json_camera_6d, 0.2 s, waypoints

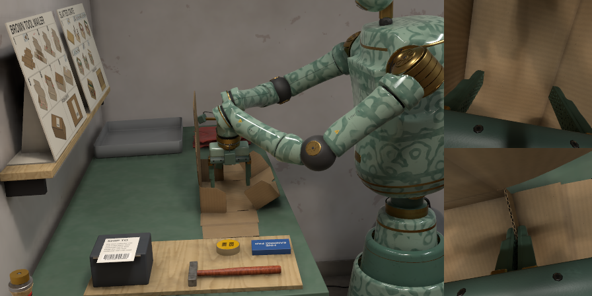R -9 52 1912, -20 93 30, -4 -31 95, 3. L 24 99 1764, 4 90 43, 100 -5 2, 92. Base. Camera 641, -5 -96 -28
{"right": {"position": [-0.009, 0.052, 1.912], "rotation": [-0.978, -0.183, -0.098, -0.037, -0.312, 0.949], "gripper": 0.003}, "left": {"position": [0.024, 0.099, 1.764], "rotation": [-0.040, -0.427, 0.903, 0.998, -0.052, 0.020], "gripper": 0.092}, "base": [0.000, 0.000, 0.000]}

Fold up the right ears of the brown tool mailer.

{"right": {"position": [-0.009, 0.056, 1.913], "rotation": [-0.980, -0.174, -0.100, -0.039, -0.322, 0.946], "gripper": 0.004}, "left": {"position": [0.042, 0.048, 1.702], "rotation": [-0.042, -0.320, 0.947, 0.998, -0.047, 0.028], "gripper": 0.099}, "base": [0.000, 0.000, 0.000]}
